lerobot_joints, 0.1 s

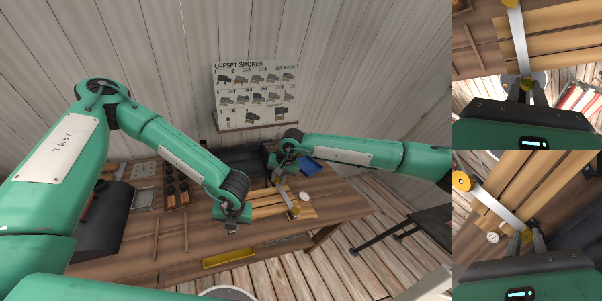R joints 91 40 -101 105 -93 79 83, 562 -170 161, 0 0 -100, 29 96 0, 26. L joints 104 15 -115 128 -92 65 -70, 353 12 160, 0 0 -100, -2 -100 0, 26. Torso joints 641. Base. Head 6 41. Camera 139 8 680, 75 8 -66, 10 -99 0
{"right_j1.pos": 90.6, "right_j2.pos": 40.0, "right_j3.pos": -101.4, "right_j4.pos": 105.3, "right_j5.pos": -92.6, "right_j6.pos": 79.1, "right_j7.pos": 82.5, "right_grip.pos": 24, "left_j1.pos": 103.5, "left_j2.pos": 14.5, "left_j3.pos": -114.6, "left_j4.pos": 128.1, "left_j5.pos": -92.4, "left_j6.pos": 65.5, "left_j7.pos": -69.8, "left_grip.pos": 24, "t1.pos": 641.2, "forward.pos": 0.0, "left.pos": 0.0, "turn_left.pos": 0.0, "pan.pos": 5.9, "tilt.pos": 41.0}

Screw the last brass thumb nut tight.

{"right_j1.pos": 90.4, "right_j2.pos": 39.8, "right_j3.pos": -101.0, "right_j4.pos": 105.1, "right_j5.pos": -93.3, "right_j6.pos": 79.6, "right_j7.pos": 96.6, "right_grip.pos": 0, "left_j1.pos": 103.5, "left_j2.pos": 14.4, "left_j3.pos": -114.5, "left_j4.pos": 128.0, "left_j5.pos": -92.3, "left_j6.pos": 65.6, "left_j7.pos": -83.8, "left_grip.pos": 0, "t1.pos": 641.1, "forward.pos": 0.1, "left.pos": -0.1, "turn_left.pos": 0.0, "pan.pos": 5.8, "tilt.pos": 41.0}
